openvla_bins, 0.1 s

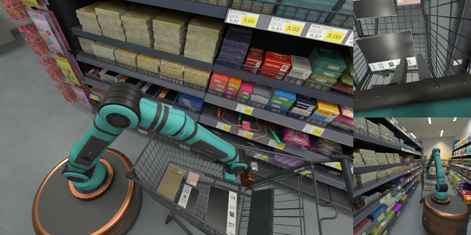R 266 334 906, -5 64 77, 22 -74 64, 22. Base. Camera 1497, 4 -64 -76

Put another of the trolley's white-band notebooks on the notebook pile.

135 134 135 128 130 131 52 128 128 128
